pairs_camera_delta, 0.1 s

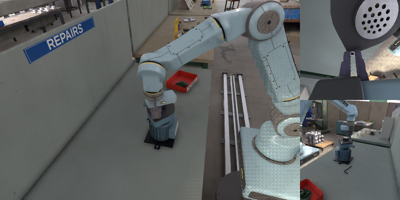R 18 56 687, 6 80 60, 96 -21 19, 11. Camera 648, -6 -79 -61

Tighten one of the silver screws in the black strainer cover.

position x=-1 y=-1 z=+3 rotation rx=+1.3 ry=+21.0 rz=+15.8 grip=-3
